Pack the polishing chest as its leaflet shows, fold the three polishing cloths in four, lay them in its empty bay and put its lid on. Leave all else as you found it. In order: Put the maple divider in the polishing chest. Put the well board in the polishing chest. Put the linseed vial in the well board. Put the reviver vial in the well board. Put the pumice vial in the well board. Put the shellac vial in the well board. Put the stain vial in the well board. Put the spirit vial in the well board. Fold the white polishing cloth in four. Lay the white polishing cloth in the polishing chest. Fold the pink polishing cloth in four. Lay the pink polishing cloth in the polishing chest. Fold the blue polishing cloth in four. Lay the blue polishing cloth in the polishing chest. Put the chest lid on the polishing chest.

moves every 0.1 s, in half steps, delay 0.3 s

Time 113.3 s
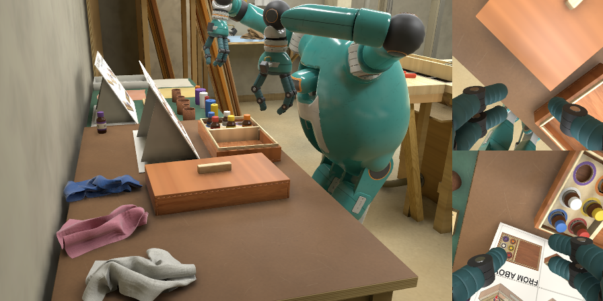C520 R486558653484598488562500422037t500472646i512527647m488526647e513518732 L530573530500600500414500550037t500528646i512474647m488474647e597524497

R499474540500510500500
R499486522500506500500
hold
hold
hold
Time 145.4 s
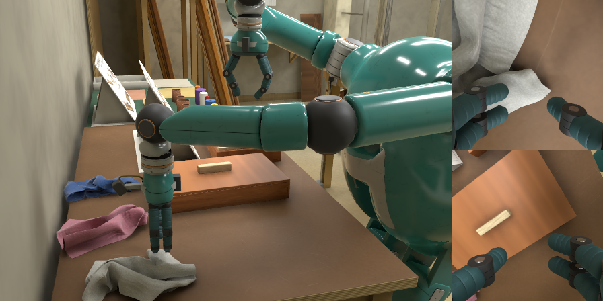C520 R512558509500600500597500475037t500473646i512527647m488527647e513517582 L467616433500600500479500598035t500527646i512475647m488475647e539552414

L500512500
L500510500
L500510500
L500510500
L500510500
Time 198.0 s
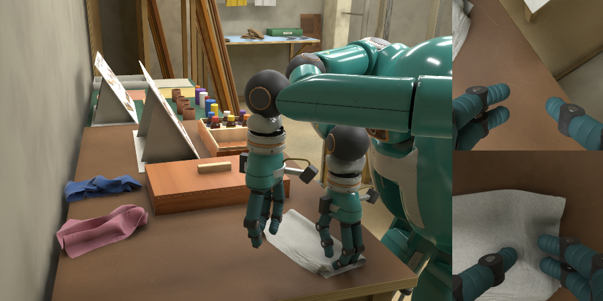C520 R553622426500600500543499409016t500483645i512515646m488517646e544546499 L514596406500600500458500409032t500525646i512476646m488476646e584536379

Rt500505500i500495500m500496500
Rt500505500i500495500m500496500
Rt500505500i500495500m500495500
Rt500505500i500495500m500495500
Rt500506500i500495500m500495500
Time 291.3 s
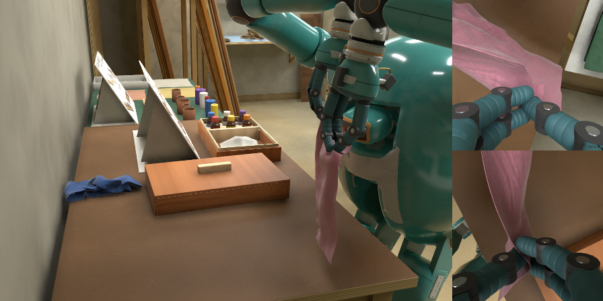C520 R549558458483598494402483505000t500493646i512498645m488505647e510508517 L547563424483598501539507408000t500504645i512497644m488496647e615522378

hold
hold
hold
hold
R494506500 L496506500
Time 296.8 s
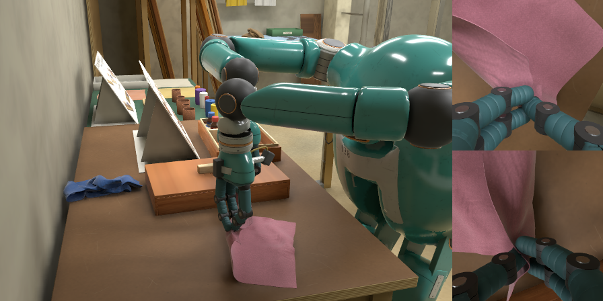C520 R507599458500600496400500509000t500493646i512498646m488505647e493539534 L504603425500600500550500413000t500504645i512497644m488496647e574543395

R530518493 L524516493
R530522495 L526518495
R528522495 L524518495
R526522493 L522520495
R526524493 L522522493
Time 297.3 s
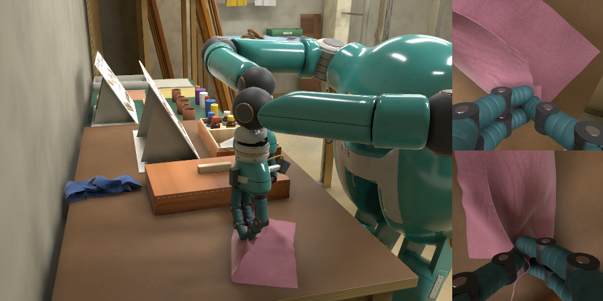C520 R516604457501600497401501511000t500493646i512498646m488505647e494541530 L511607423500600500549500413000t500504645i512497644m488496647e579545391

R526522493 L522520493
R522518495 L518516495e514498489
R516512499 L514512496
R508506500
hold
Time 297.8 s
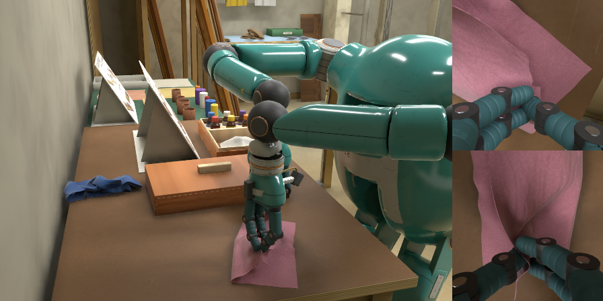C520 R523610455500600497401501511000t500493646i512498646m488505647e495544526 L517612422500600500549500413000t500504645i512497644m488496647e584547387

hold
hold
hold
R504504498 L504502498
R508506494 L510502496500502500500
R512508490500500502500 L516504493
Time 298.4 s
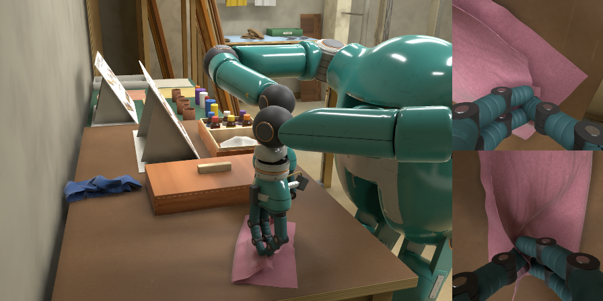C520 R524611455501600497401501511000t500493646i512498646m488505647e495545526 L519613421500600500549500413000t500504645i512497644m488496647e585546387

R516510489 L518506489
R518510489 L520508489
R516512491500498500500 L518508491
R512514496 L510510498
R510516500 L504514502
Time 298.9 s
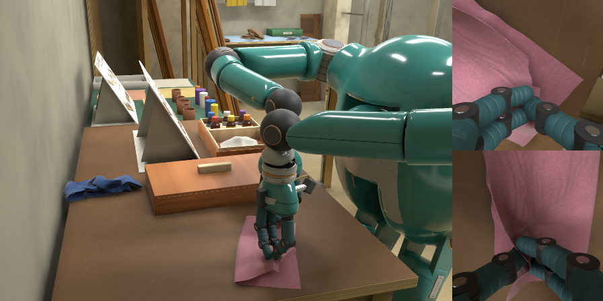C520 R528613452500600497401500511000t500493646i512498646m488505647e496546522 L523615419500600500548500413000t500504645i512497644m488496647e588547384

R506518504 L498518508
R502520508 L496520510
R500516508 L496516510
R500512506 L496510508
hold
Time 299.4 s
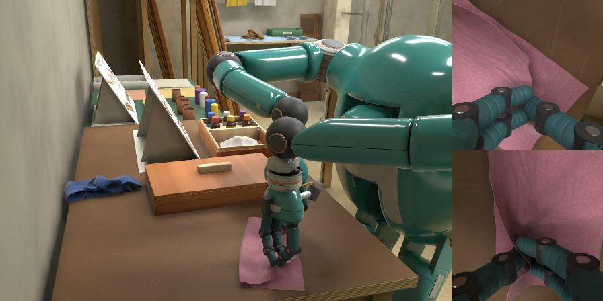C520 R530618453500600497400500510000t500493646i512498646m488505647e497549521 L524619420500600500548500413000t500504645i512497644m488496647e588549384

L498502500
R500500500
Re500492498
hold
hold
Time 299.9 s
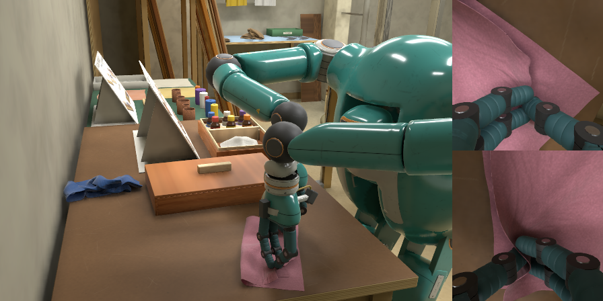C520 R530619453500600497400500510000t500493646i512498646m488505647e497550522 L523620421500600500548500413000t500504645i512497644m488496647e587550385

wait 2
Rt500524485i500486491m500481490 Lt500479487i500511494m500517490
Rt500509493i500501497m500495495 Lt500496495i500498499m500502496
Rt500492498i500517500m500511499 Lt500516500i500483502m500484500
Rt500485500i500523502m500516500 Lt500519500i500482502m500480500
Rt500483501i500524502m500518501 Lt500525502i500479503m500477501
Ri500514501m500511501 Lt500514501i500488501m500487500
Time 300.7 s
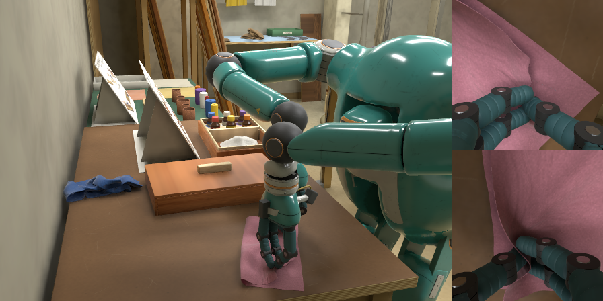C520 R530620453500600497400500510000t500493645i512499644m488505646e497549522 L523620421500600500548500412000t500504644i512496644m488495646e587550385

Rt500496500i500505500m500504500 Lt500506500m500495500
Lt500501500
Rt500501500
Ri500499500 L500498500
R500498500
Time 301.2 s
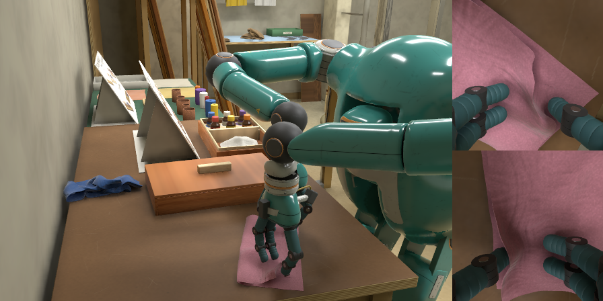C520 R530620453500600497400500510029t500476645i512522646m488522646e497549522 L523620421500600500548500413036t500527645i512474647m488473646e587550385

L500498500
R500496500 L500498500
hold
R500496500 L500496500
R500496500 L500496500
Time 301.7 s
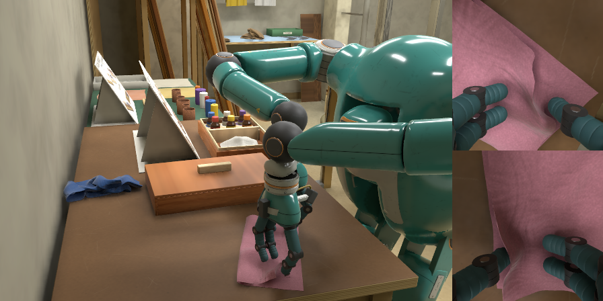C520 R530619453500600497400500510027t500477645i512521646m488522646e497549522 L523620421500600500548500412036t500527645i512474647m488474646e588550385

R500494500 L500494500502500500500
R500492500 L500492500
R500490500 L500490500
R500486500 L500486500
R500480500 L500480500
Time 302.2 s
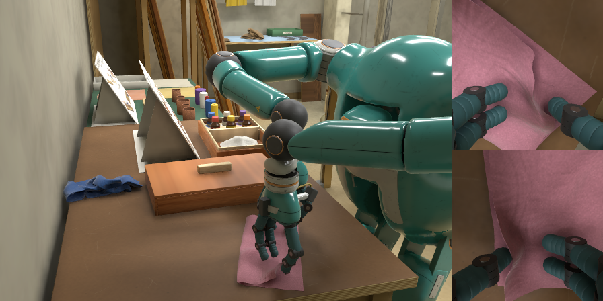C520 R530618454500600497400500510027t500477645i512521646m488522646e497548522 L523618421500600501548501413036t500527645i512474647m488474646e588549384

R500474500 L500474500
R500470500 L500470500
R500466500 L500466500
R500472500 L500472500
R500486500 L500486500
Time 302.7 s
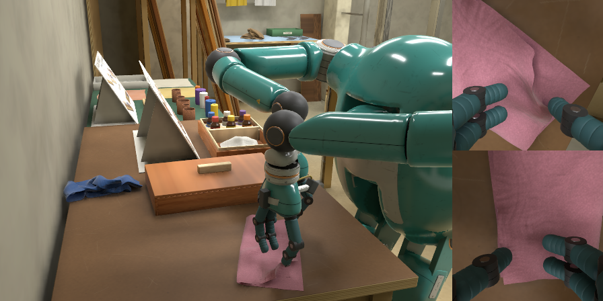C520 R530613454500600497400500510027t500477645i512521646m488522646e496545522 L523613421500600500548500412036t500527645i512474647m488474646e588546384

hold
L500500500
hold
R500500498500496500500t500491500i500510500m500509500 L502498498500502500500
R498500498500490500500t500482500i500518500m500518500 L504496494500506500500
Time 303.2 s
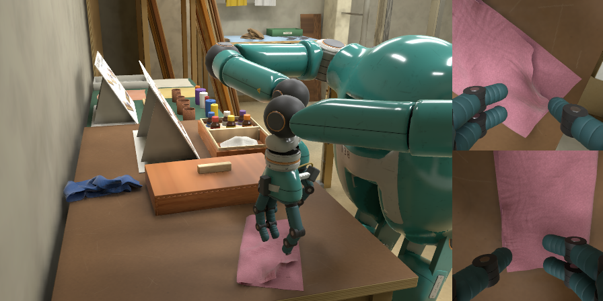C520 R530608454500600497400500510027t500477645i512521646m488522646e496543522 L523609421500600501548500412036t500527645i512474647m488474646e588544384

R496500494500482502500t500481500i500520500m500519500 L508492488500510500500
R492500492500474502500 L511488484500514500500
R492498492500468500500i500507500m500507500 L513484482500516500500
R492498492502466500500 L513482480500516500500
R492498490502466502500 L513484480500516500500
R494498490500466502500 L515484481500516500500
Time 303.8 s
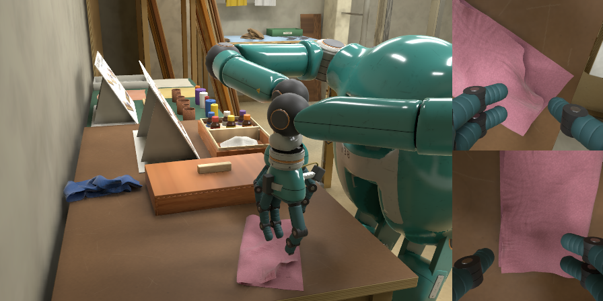C520 R529608452500600496400499490066t500458645i512541646m488541646e497543522 L525606418500600501539500408036t500527645i512474647m488474646e592543382

R494498490500468500500 L517484483500518498500
R492500492502468500500 L517484483498518498500
R492500492502466500500e504494494 L515486485498516500500
R492500490500466502500 L517484483500516500500
R492498490500468502500 L519484483500516500500
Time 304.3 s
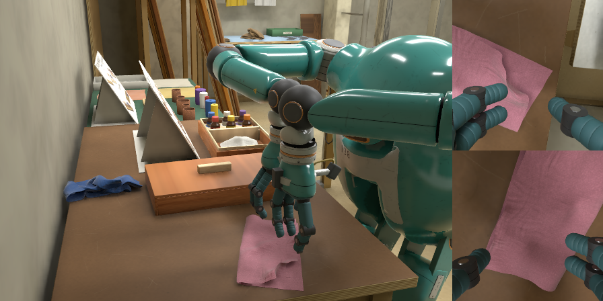C520 R527607449500600497408499460068t500457645i512542646m488542647e498543520 L529602413501600500524500403036t500527645i512474647m488474646e597540380

R492500490500468500500 L519486485500516500500
R492498488500468500500 L519486485500516500500
R492498488500466502500 L519484485500518500500
R492498488502466502500 L519484485500518500500
R492500488502466500500 L519484483500516500500
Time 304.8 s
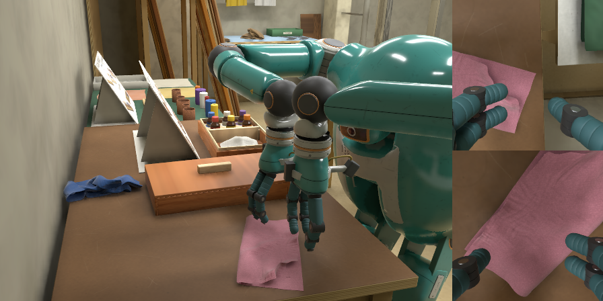C520 R525607447500600497423498436068t500457645i512542646m488542647e498543518 L534598409500600500510500401036t500527645i512474647m488474646e603538378

R492500488500468500500 L521484485500516500500
R492500488500468500500 L521484485500516498500
R492500488500468502500 L522486487500516498500
R492500488500466502500 L522486487500516500500
R492500488500466502500 L522486487500518500500
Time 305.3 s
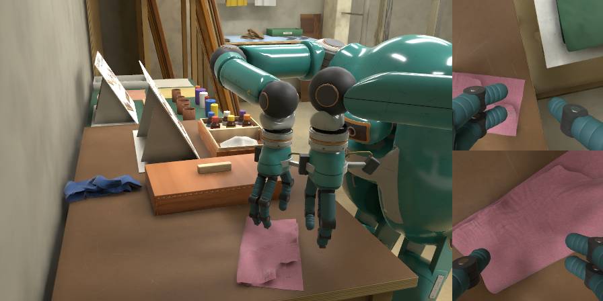C520 R523607443500600498447498415068t500457645i512542646m488542647e500544516 L539593404500600500494500400036t500527645i512474647m488474646e609536376

R492500488502466500500 L522484487500518500500
R492500488502472500500 L520486489500514500500
R494500490500478502500 L516490491500510500500
R496500494500486502500 L510494492500508500500
R498500498500494500500
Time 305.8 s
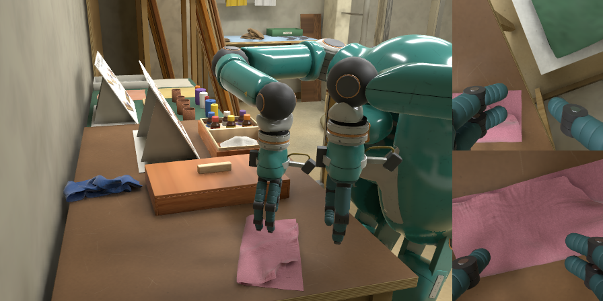C520 R521607440500600498478498403068t500457645i512542646m488542647e501545513 L546589400500600500477500403036t500527645i512474647m488474646e616534375

hold
hold
hold
R500506500e500496500
R502514500500498500500
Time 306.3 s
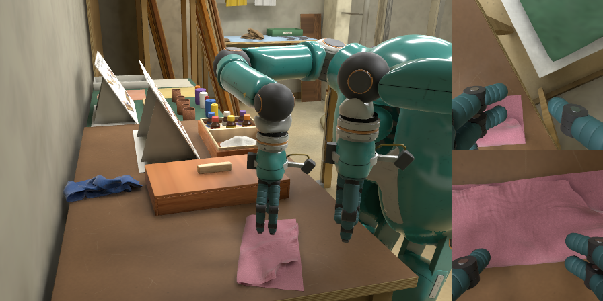C520 R521607439500600498484498401068t500457645i512542646m488542647e502545513 L547588399500600500474500403036t500527645i512474647m488474646e618533375

R504522498
R506528496500498500500
R506530496500498500500
R506530498500496500500
R506530498500496500500
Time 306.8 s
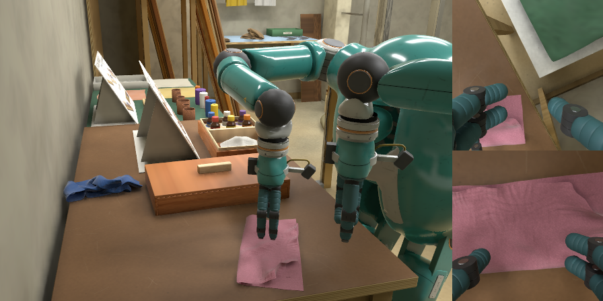C520 R521612438499600498486498401068t500457645i512542646m488542647e502546512 L547588399500600500474500403036t500527645i512474647m488474646e618533375

R506530498
R506524498500498500500
R504516498
R502508498
hold
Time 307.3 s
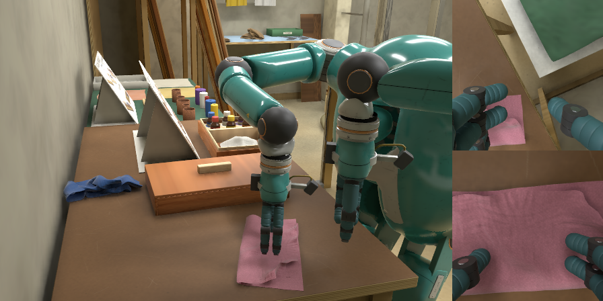C520 R523620438500600498488498401068t500457645i512542646m488542647e503551511 L547588399500600500474500403036t500527645i512474647m488474646e618533375

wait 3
R500504500
R500506500
R500506500
R500504500
R500506500
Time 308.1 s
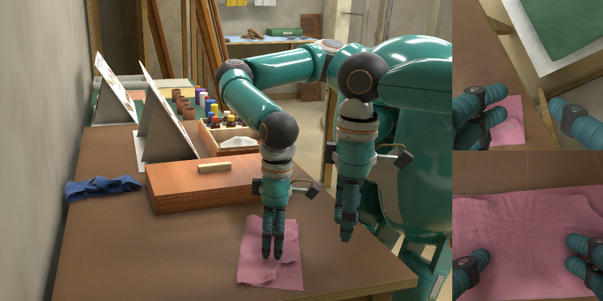C520 R523621438500600498488498401068t500457645i512542646m488542647e503552510 L547588399500600500474500403036t500527645i512474647m488474646e618533375

R500506500
R500506500
hold
L500500500
hold
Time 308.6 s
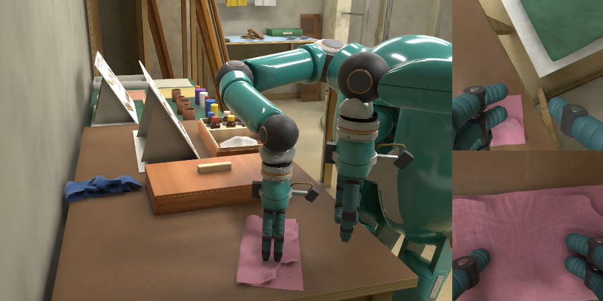C520 R523622438499600498488498401068t500457645i512542646m488542646e503552510 L547588399500600500474500403036t500527645i512474647m488474646e618533375

hold
Rt500505500i500495500m500495500
hold
Rm500495500
Rt500505500i500495500m500495500
Rt500505500i500495500m500495500
Rm500495500
Rt500505500i500495500m500495500
Ri500495500m500495500
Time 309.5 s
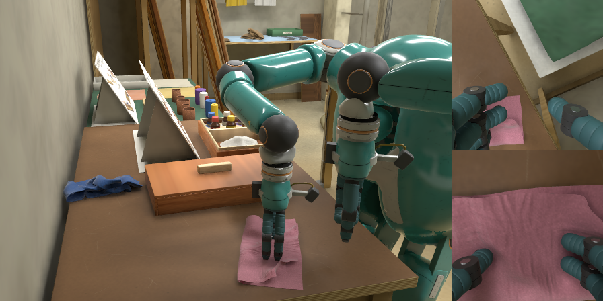C520 R523622438500600498488498401058t500461645i512536646m488536646e503552510 L547588400500600500474500403036t500527645i512474647m488474646e618533375

Rt500505500m500495500
Ri500496500m500495500
Rt500504500i500495500m500495500
Rt500504500m500495500
Ri500496500m500495500
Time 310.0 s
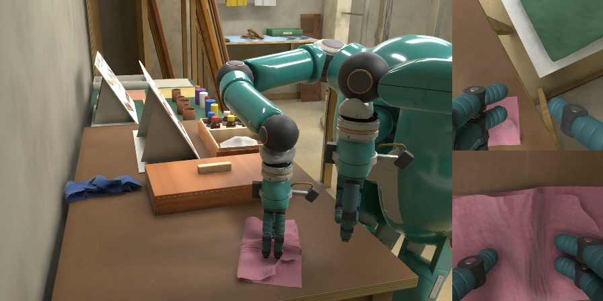C520 R523622438500600498488498401049t500465645i512531646m488531647e503552510 L547588400500600500474500403036t500527645i512474647m488474646e618533375

Rt500504500i500496500m500495500
Ri500496500m500495500
Rt500504500i500496500m500495500
Ri500496500m500495500
Rt500504500i500496500m500495500
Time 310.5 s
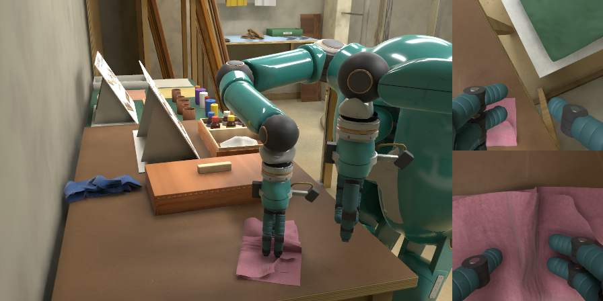C520 R523622438499600498488498401038t500469645i512525646m488523646e503552510 L547588400500600500474500403036t500527645i512474647m488474646e618533375

Ri500496500m500495500
Rt500504500i500496500m500496500
Ri500496500m500496500
Rt500503501i500496501m500496501
Rt500503501i500496501m500496501
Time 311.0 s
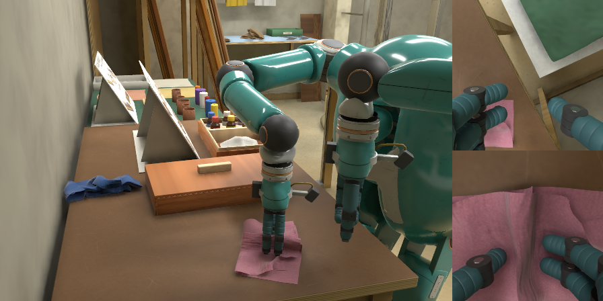C520 R523622438499600498488498401029t500473645i512520646m488517646e503552510 L547588400500600500474500403036t500527645i512474647m488474646e618533375

Rt500503500i500496500m500495500
Rt500504500i500495500m500494500
Rt500505500i500495500m500494500
Ri500495500m500495500
Rt500504500i500495500m500495500
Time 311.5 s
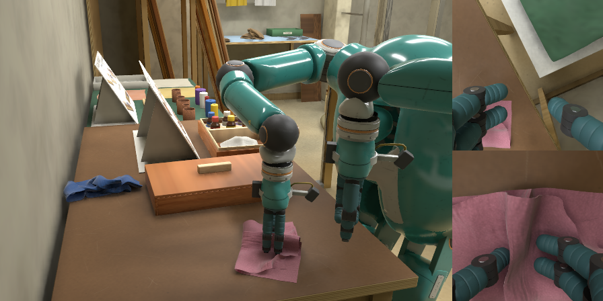C520 R523622438499600498488498401019t500477645i512515647m488512647e503552510 L547588400500600500474500403036t500527645i512474647m488474646e618533375

Rt500504500i500495500m500495500
Rt500504500i500495500m500495500
Rt500504500i500495500m500495500
Rt500504500i500495500
Rt500501500i500494500
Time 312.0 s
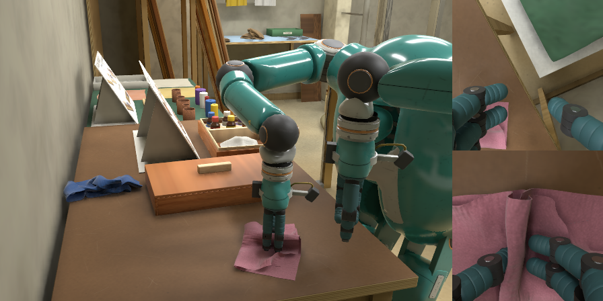C520 R523621438499600498488498401007t500482645i512508647m488504647e503552510 L547588400500600500474500403036t500527645i512474647m488474646e618533375

R500506502t500505498i500496498m500495498
Rt500516494i500488494m500487494
Rt500525488i500482490m500481489
Rt500527486i500481489m500479488
Rt500525487
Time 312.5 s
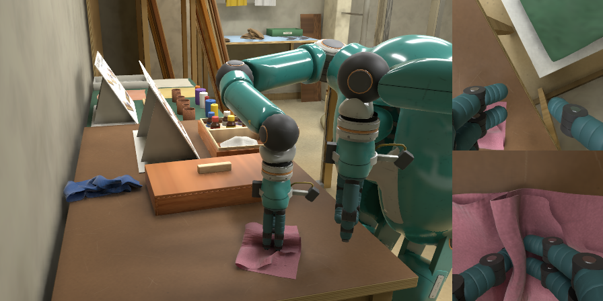C520 R523621437499600498488498401000t500485645i512503646m488501647e503552510 L547588399500600500474500403036t500527645i512474647m488474646e618533375

R498506502
hold
R500508502
hold
R500506502
hold
hold
R500508502
hold
R500506502
hold
hold
hold
R500508502
hold
R500506502
hold
hold
R500508502
hold
R500506502
hold
hold
R500508502
hold
R500506502
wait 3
R500508502
hold
R500506502
hold
hold
R500496500
R500492502
R500484502
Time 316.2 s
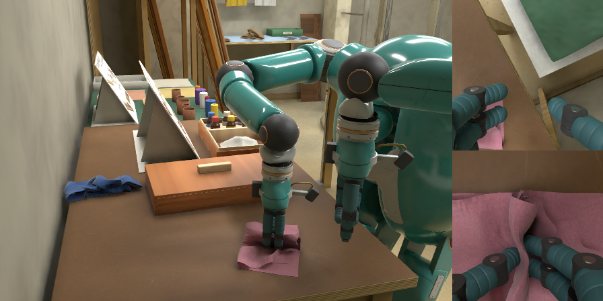C520 R523621438499600498488498401000t500486645i512502646m488502647e503552510 L547588399500600500474500403036t500527645i512474647m488474646e618533375

R500474500
R500468500
R500468500
R500470500
R500470502
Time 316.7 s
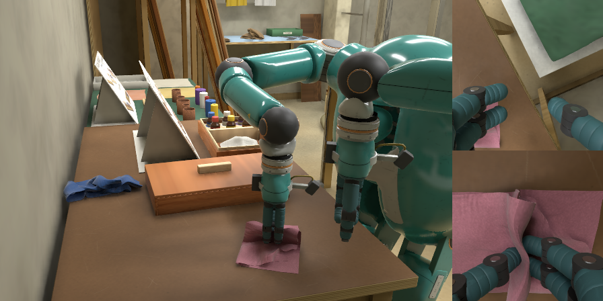C520 R523616438499600498488498401000t500486645i512502646m488502647e503550511 L547588399500600500474500403036t500527645i512474647m488474646e618533375

R502468504500498500500
R502470504
R504472506500498500500
R506472508500496500500
R506470508500496500500
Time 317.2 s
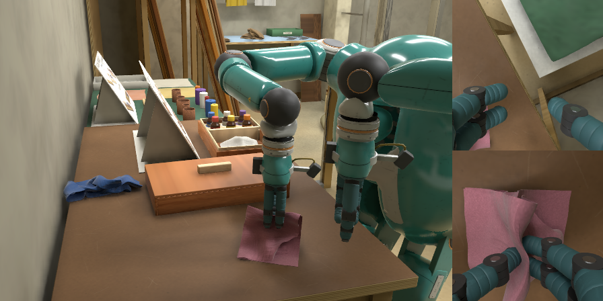C520 R523608438499600498489498401000t500487645i512502646m488502647e502545512 L547588399500600500474500403036t500527645i512474647m488474646e618533375

R504472510500496500500
R504472510
R506472510500496498500
R506472508e498478506
R506472508502496500500
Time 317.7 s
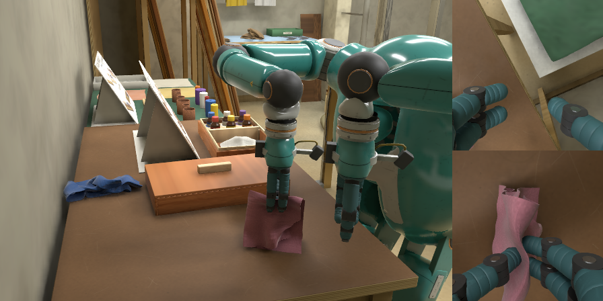C520 R525600441499600498492498400000t500487645i512502646m488502647e501541514 L547588399500600500474500403036t500527645i512474647m488474646e618533375

R504476508
R504484506500498500500
R502492504
hold
hold
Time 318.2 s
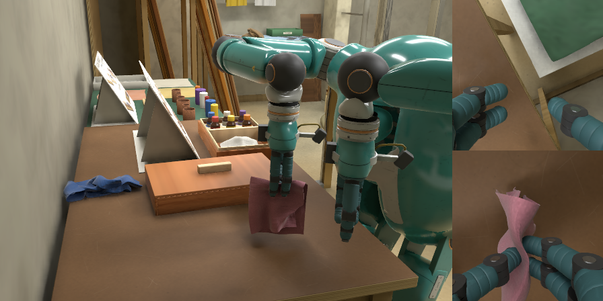C520 R526593443500600498496498400000t500487645i512502646m488502647e501537515 L547588399500600500474500403036t500527645i512474647m488474646e618533375

hold
hold
hold
hold
hold
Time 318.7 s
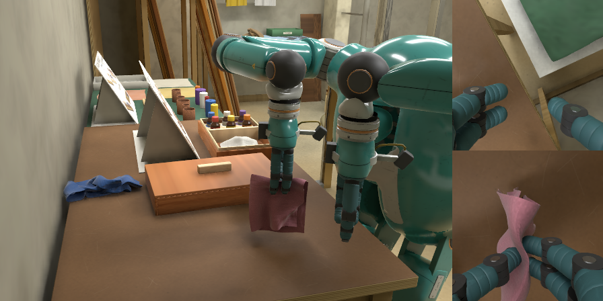C520 R526593443500600498496498400000t500487645i512502646m488502647e501537515 L547588399500600500474500403036t500527645i512474647m488474646e618533375

hold
hold
hold
hold
hold
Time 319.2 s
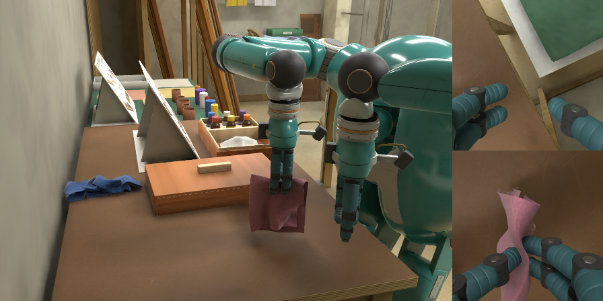C520 R526593443500600498496498400000t500487645i512502646m488502647e501537515 L547588399500600500474500403036t500527645i512474647m488474646e618533375

hold
hold
hold
hold
hold
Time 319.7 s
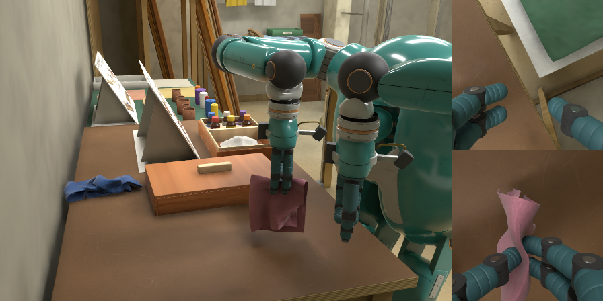C520 R526593443500600498496498400000t500487645i512502646m488502647e501537515 L547588399500600500474500403036t500527645i512474647m488474646e618533375

hold
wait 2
B499499498
B494494489
B486487475
B477480461
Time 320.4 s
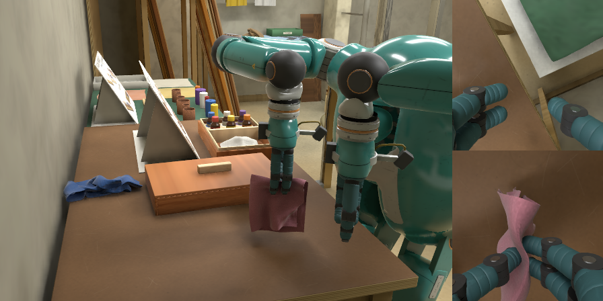C520 R526593443500600498496498400000t500487645i512502646m488502647e501537516 L547588399500600500474500403036t500527645i512474647m488474646e617533375

B470474450
R502498504 B466471444
B466472444
B469474448
B475478457
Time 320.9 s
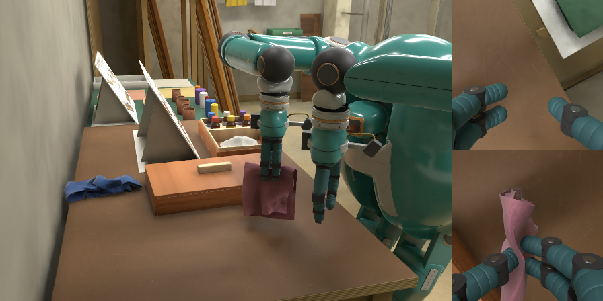C520 R522593473500600498480498402000t500487645i512502646m488502647e508537548 L536588427500600500460500409036t500527645i512474647m488474646e603533391

B483485470
B492493485
hold
hold
hold
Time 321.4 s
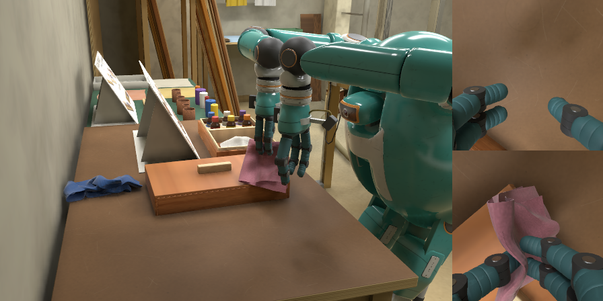C520 R524593501499600497467497406000t500488644i512501645m488500647e520537577 L531588453500600499447499415036t500527645i512474647m488474646e592533409

hold
hold
hold
hold
R500502512500494500500
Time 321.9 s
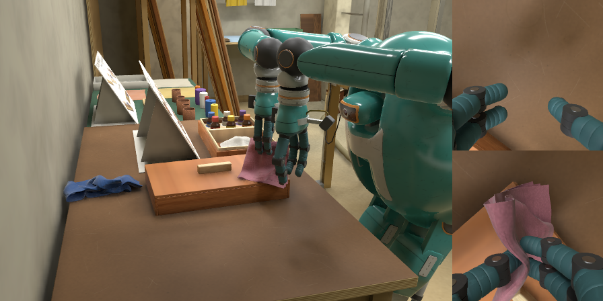C520 R523593500499600498467498406000t500488644i512501645m488500647e520537576 L531588452500600500447500415036t500527645i512474647m488474646e592533408

R501502526500488500500
R501504542502480500500
R502504552502476500500
R502506556502474498500
R502506556502472498500
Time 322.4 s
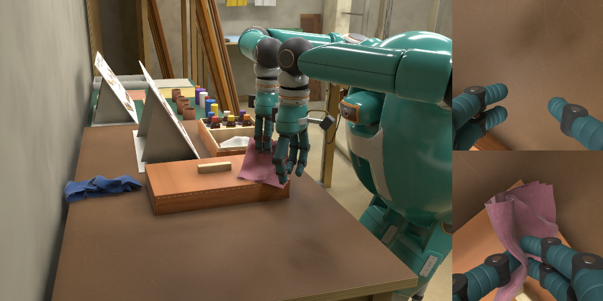C520 R524593504499600498473498404000t500488644i512501645m488500647e519537581 L531588452500600500447500415036t500527645i512474647m488474646e592533408

R502506556502472498500
R502506556502472500500
R500508556502476500500
R498510556502478498500
R494512556502482498500
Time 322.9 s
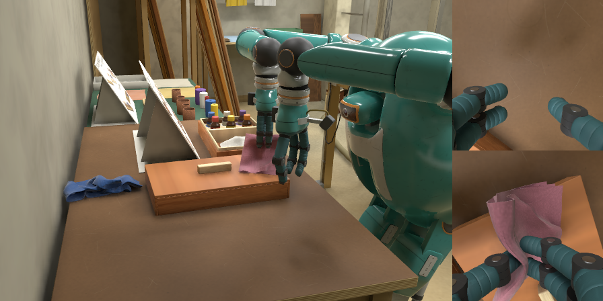C520 R524595519500600499498499400000t500488644i512501645m488500647e518539596 L531588452500600500447500415036t500527645i512474647m488474646e592533408

R492514554500486500500e508500554
R492514554500488500500
R490514554502488498500
R488514554502490498500
R488510554502494500500
